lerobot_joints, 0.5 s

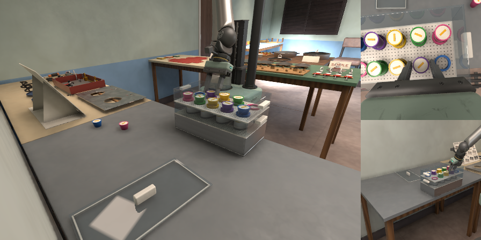R joints 10 4 48 134 -41 28 71, 400 197 161, 43 0 -90, 1 -100 0, 47. Torso joints 472. Base. Camera 1042 649 405, -64 -64 -43, -69 72 -4
{"j1.pos": 10.2, "j2.pos": 4.0, "j3.pos": 48.2, "j4.pos": 134.3, "j5.pos": -40.9, "j6.pos": 28.2, "j7.pos": 71.0, "grip.pos": 43, "t1.pos": 471.9, "forward.pos": 0.0, "left.pos": 0.0, "turn_left.pos": 0.0}

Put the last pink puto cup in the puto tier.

{"j1.pos": 17.0, "j2.pos": -0.8, "j3.pos": 41.5, "j4.pos": 125.4, "j5.pos": -13.3, "j6.pos": 34.6, "j7.pos": 31.8, "grip.pos": 43, "t1.pos": 471.9, "forward.pos": 0.0, "left.pos": 0.1, "turn_left.pos": 0.0}
